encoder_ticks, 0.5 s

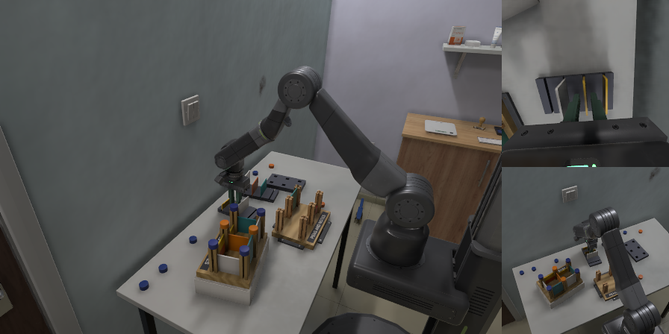R joints -3 57 73 0 50 -83, 641 -36 42, 0 0 -100, 100 -7 0, 20. Torso joints 463. Base. Camera 121 838 747, 41 -78 -47, -89 -46 1
2015,2700,2878,2048,2614,1100,20,463,0,0,2048

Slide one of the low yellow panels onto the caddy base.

2015,2705,2877,2048,2611,1106,15,463,0,0,2048
